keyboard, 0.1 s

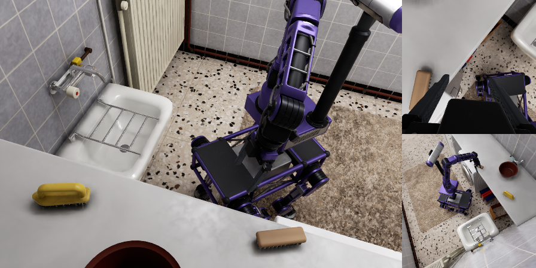R 168 762 490, -24 97 -7, -28 0 96, 80. Camera 1825, 5 77 64, 100 -6 0

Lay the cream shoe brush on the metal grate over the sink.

> d16 f7 s15 e1 j1
